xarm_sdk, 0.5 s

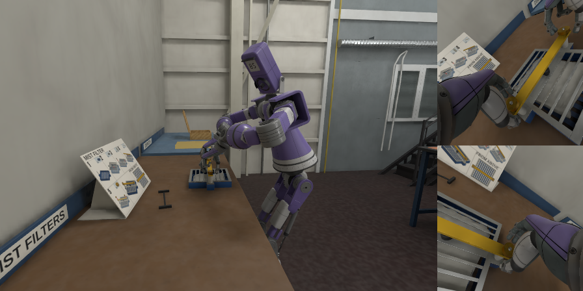R 411 -136 104, -1 -1 -100, 98 -19 0, 50, tips 15 14 124, 24 79 125, 6 80 126, -10 40 66. L 416 134 105, 0 0 -100, -89 46 0, 51, tips 15 -14 124, 24 -80 126, 6 -79 125, -10 -40 66. Base. Camera 481 1252 465, -9 -98 -19, -100 10 0
right.set_servo_cartesian([411.3, -135.7, 104.1, -179.8, 0.4, 79.2])
right.set_gripper_position(447)
right.move_thumb(15.1, 14.2, 124.4)
right.move_index(23.8, 79.4, 125.4)
right.move_middle(6.4, 79.8, 125.9)
right.move_ring(-9.8, 40.1, 66.2)
left.set_servo_cartesian([416.5, 134.1, 104.8, -179.8, 0.0, -117.3])
left.set_gripper_position(450)
left.move_thumb(14.8, -13.7, 123.9)
left.move_index(23.6, -79.8, 125.6)
left.move_middle(6.0, -79.4, 125.2)
left.move_ring(-9.8, -39.9, 66.1)
base.move(0.0, 0.0, 0.0)

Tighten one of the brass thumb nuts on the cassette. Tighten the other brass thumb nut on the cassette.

right.set_servo_cartesian([411.6, -153.5, 166.4, -179.9, 0.4, 84.3])
right.set_gripper_position(450)
right.move_thumb(15.3, 14.3, 124.5)
right.move_index(23.4, 79.3, 125.4)
right.move_middle(6.4, 79.8, 124.9)
right.move_ring(-9.8, 40.6, 66.2)
left.set_servo_cartesian([416.2, 151.7, 166.1, -179.8, 0.0, -122.8])
left.set_gripper_position(447)
left.move_thumb(14.9, -13.7, 123.9)
left.move_index(23.6, -79.6, 125.3)
left.move_middle(6.0, -79.0, 125.1)
left.move_ring(-9.8, -39.9, 66.2)
base.move(0.1, 0.0, 0.0)
